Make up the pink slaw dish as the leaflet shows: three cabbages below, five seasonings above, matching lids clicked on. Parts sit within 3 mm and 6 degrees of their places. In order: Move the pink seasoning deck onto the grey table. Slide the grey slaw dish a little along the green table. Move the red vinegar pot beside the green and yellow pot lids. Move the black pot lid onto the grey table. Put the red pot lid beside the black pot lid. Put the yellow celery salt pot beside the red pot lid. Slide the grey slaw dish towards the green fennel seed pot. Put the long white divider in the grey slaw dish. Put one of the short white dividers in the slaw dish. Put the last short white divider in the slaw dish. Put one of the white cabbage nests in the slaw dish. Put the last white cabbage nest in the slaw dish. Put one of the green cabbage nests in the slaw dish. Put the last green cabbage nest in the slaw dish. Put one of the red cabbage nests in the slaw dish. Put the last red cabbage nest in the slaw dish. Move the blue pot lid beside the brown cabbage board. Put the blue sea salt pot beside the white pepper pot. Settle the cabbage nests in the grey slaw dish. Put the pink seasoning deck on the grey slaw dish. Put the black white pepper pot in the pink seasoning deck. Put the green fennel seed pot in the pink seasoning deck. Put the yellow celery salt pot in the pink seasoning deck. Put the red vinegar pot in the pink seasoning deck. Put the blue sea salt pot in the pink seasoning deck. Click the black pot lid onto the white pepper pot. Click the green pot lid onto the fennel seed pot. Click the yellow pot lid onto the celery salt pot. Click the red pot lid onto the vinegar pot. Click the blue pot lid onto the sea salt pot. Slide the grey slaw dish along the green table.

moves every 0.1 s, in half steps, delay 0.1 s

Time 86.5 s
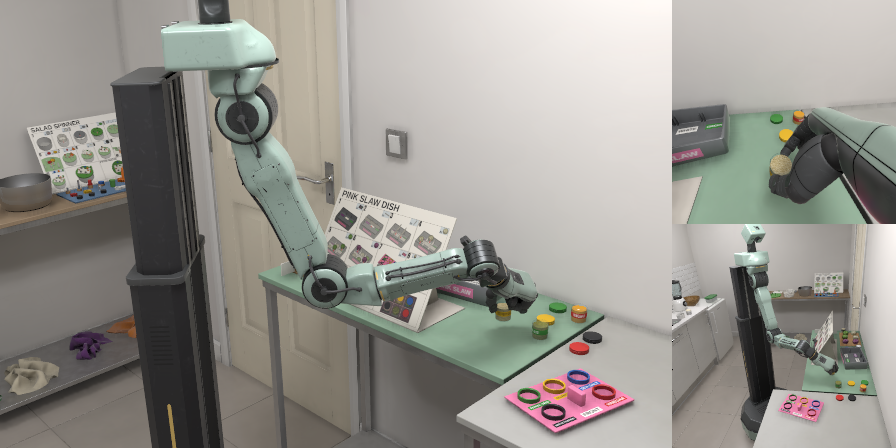C519 R598705669490586550598500520019t520530648i520582650m508553577r486550570e490670637

R556500413498518500500
R563502418498518500500m500501499r500501499
R567502422498518500500
R566506426498518500500
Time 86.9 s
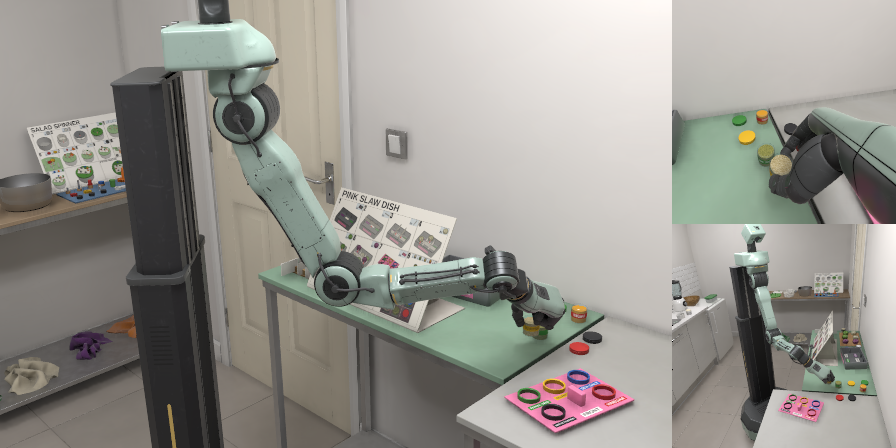C519 R610706649496586551600500507019t520530648i520582650m508554576r486551568e499665631

R559512433498516500500
R536524458498510500500
R514534484498504498500
R503534496
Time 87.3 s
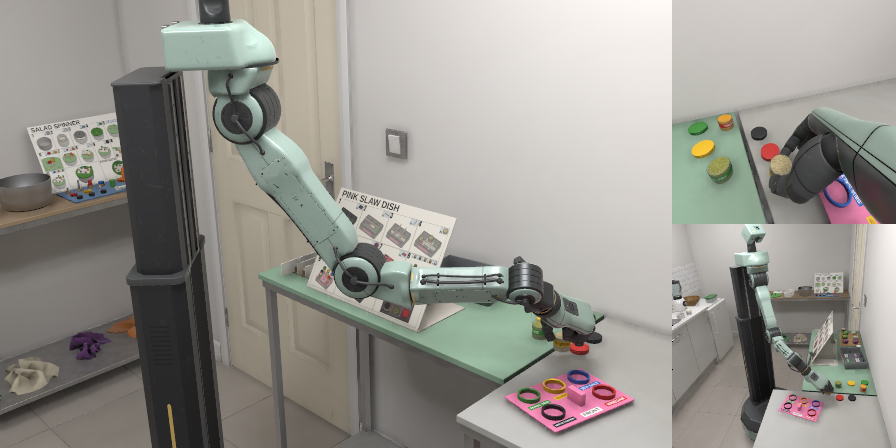C519 R623709635501586551600501496019t520530648i520582650m508554575r486551567e509659625

R500524500
R500512502
hold
R500500500
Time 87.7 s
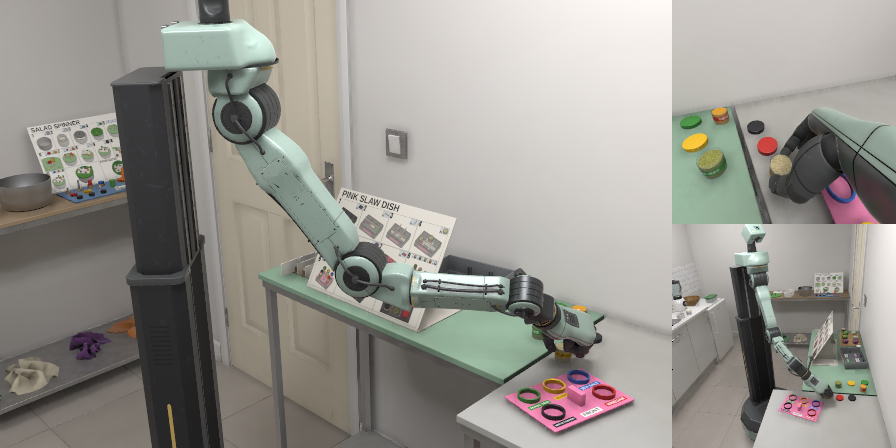C519 R623714634502586550600500496019t520530648i520582650m508554575r486551567e509658625

hold
Rt500505499i501495499
R500500500t500502500i500498500
R500502500t500499500i500501500
hold
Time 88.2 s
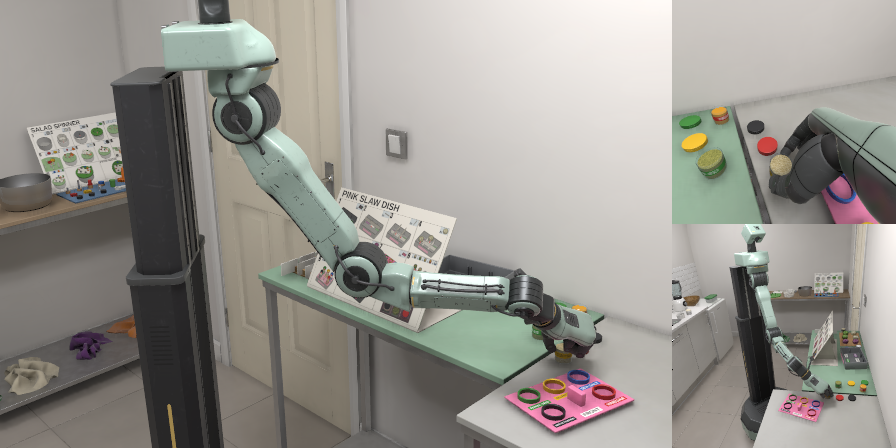C519 R623715634502587550600500496020t520529649i520582650m508554575r486551567e509659625

Rt500499500i500501500
Rt500499500i500501500
Rt500497500i500503500
Rt500496500i500504500
R500496500m500499504r500499504
R498478502m500498508r500499506
R497456510500498500500i500501500m500499510r500499506
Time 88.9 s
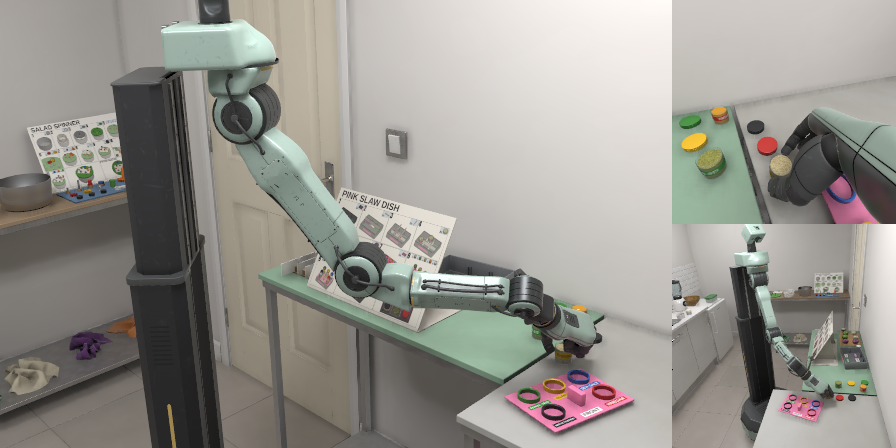C519 R623714634502587550600500496027t519525649i520587650m508554576r486551568e509659625

R487450539502490502500m500499508r500499507
R476454571506480503500m500500506r500499506
R472468589506474503500r500499505
R469478597506472503500m500500502
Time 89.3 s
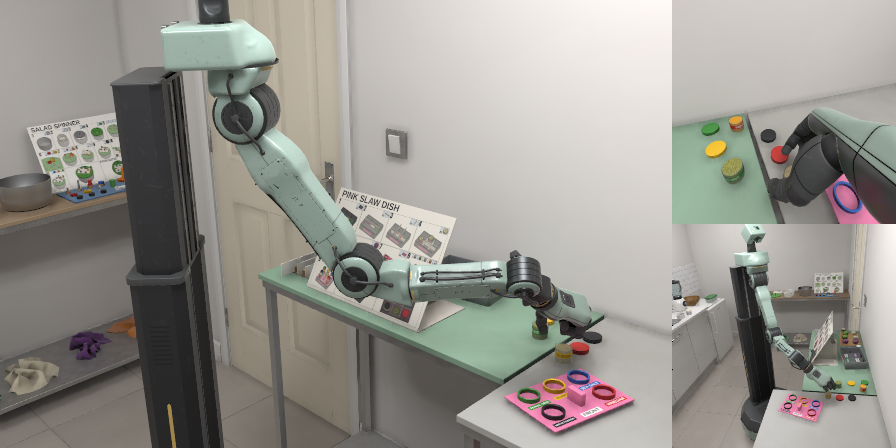C519 R620704643498586551600501503027t519524649i520588650m508552587r487549577e507660627

R467482598505472505500
R467482598507472505500
R469484599507472505500
R469484599505472505500
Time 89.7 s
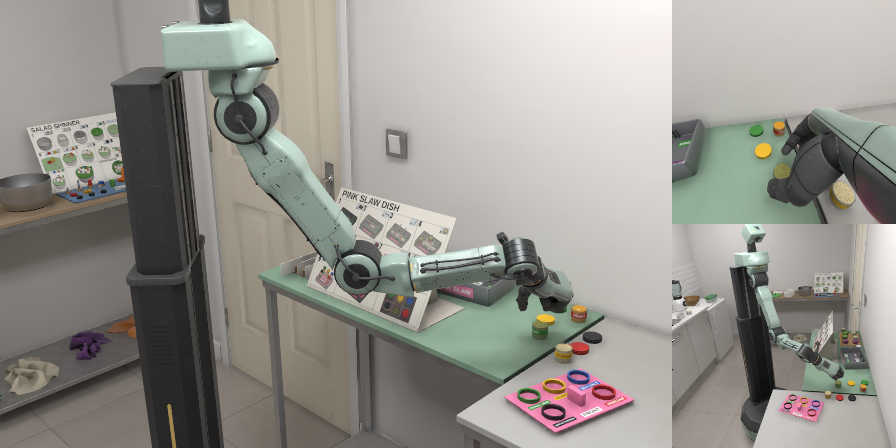C519 R612700665485584553597503524027t519524649i520588650m508552589r487549579e508660633

R469486599505472505500
R469486599505472505500
R469486599505472507500
R469486599505472507500
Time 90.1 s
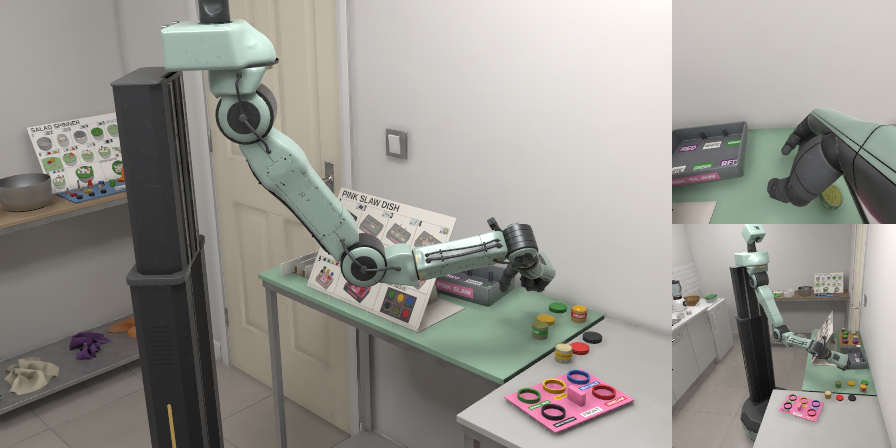C519 R605697687471581551589505544027t519524649i520588650m508552589r487549579e511659640

R469488599505472505500
R467488598505472505500
R466488600503474506500
R468490601503474506500
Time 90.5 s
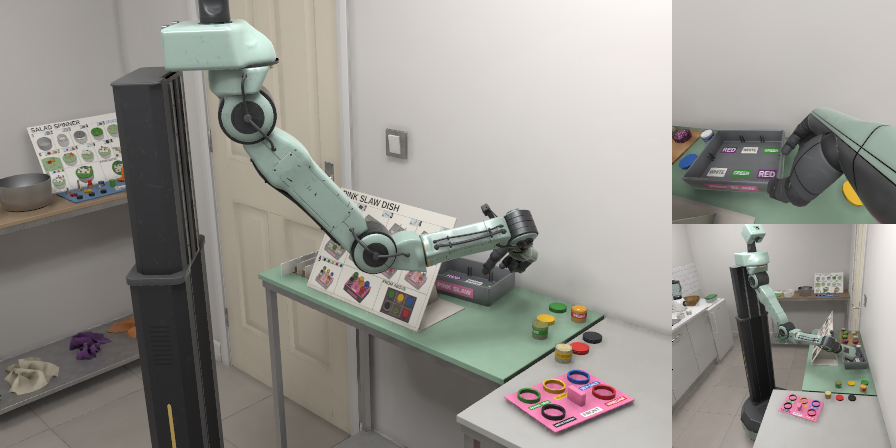C519 R597694709456578545577507563027t519524649i520588650m508552589r487549579e516654649

R469490599503472504500
R469490593503474504500
R476492573501482504500
R485494548502488502500
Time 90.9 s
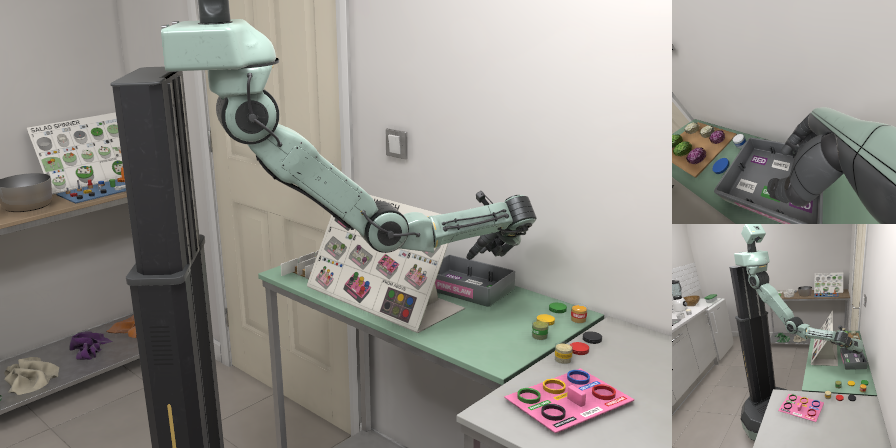C519 R590691731444575536562508578027t519524649i520588650m508552589r487549579e523646660

R493496523
R499498506500500500500
R500500498
R500500500500500500500
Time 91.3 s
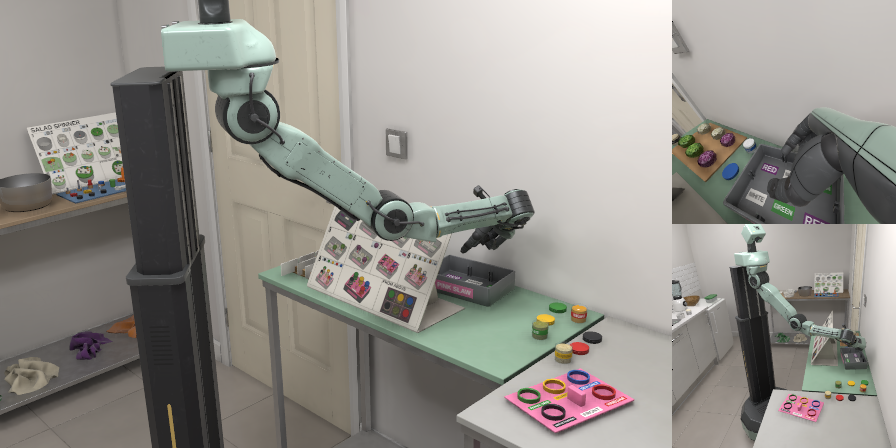C519 R588691738441574533557509582027t519524649i520588650m508552589r487549579e526642664

R500500500
hold
hold
hold
R500510500e500510500
